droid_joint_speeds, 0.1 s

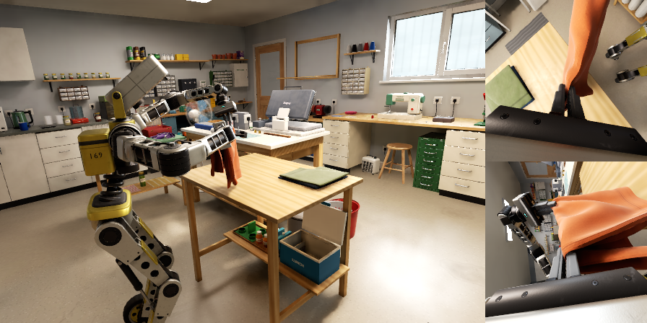R joints 84 68 -81 113 -23 39 10, 429 -101 322, 15 97 -18, 13 -20 -97, 4. L joints 115 26 -101 67 129 -80 -83, 537 70 326, 3 -45 -89, -83 49 -27, 7. Torso joints 398. Base. Camera 86 -1297 549, 34 90 -27, 93 -36 -5

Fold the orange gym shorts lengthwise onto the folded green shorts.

[-0.01, -0.13, 0.10, -0.31, 0.13, 0.50, -0.20, 0.99, 0.10, 0.32, 0.01, 0.52, 0.00, 0.20, 0.51, 0.95, 0.000, 0.000, 0.000, 0.00]
